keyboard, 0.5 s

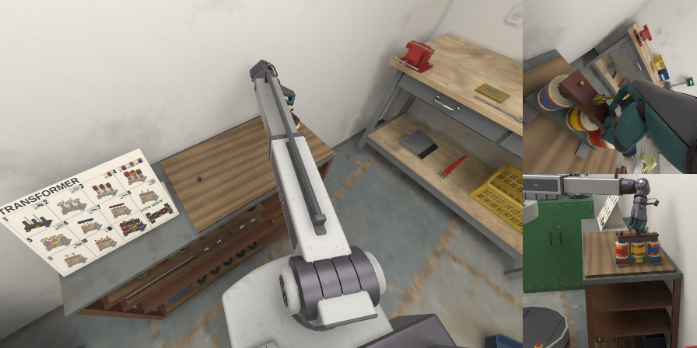R 110 684 835, 13 96 -26, 84 4 55, 0, tips 16 35 104, 20 61 104, 7 32 70, -8 29 64, -17 31 56. Base. Camera 837, 0 82 57, 100 0 0

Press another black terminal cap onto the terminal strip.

> a15 r26 s11 q7 z6 thumb 0 -8 1 index -1 8 2 middle 0 1 5 ring 1 1 4 little 0 0 4
